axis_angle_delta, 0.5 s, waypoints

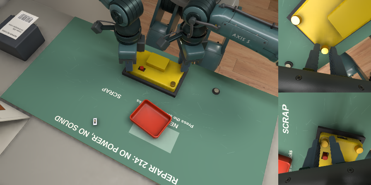R 407 -78 60, 1 0 -100, -90 -44 0, 21. L 333 71 61, 0 0 -100, -81 -59 0, 21. Base. Camera 756 134 617, -43 -22 -88, -46 89 0

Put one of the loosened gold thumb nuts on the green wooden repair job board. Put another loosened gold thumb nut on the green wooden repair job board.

right position: 0.0 0.1 0.1; rotation: 0.00 0.00 -1.00 68.8
left position: 0.0 0.0 0.0; rotation: 0.00 0.01 -1.00 68.7
base: -0.1 0.0 0.0
